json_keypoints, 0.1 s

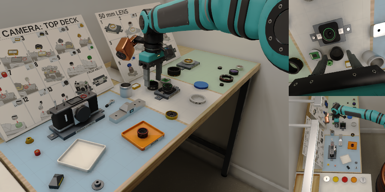R 791 -409 35, 0 0 -100, 2 100 0, 60. Camera 305 229 419, 56 -67 -49, -77 -64 -1
{"arm": {"points": [790.3, -408.2, 155.4, 789.9, -448.8, 35.5, 791.1, -368.4, 35.3]}}

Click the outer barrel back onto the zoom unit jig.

{"arm": {"points": [791.2, -408.1, 144.6, 790.9, -448.7, 24.7, 792.1, -368.3, 24.4]}}
